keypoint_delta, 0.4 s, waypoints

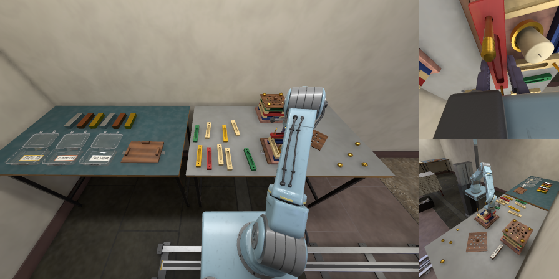R 449 613 595, -1 100 0, -1 0 -100, 27. Base. Camera 712, 0 75 66, 100 0 0

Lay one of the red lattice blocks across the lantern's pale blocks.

R500523501501501515500501485 B500500500
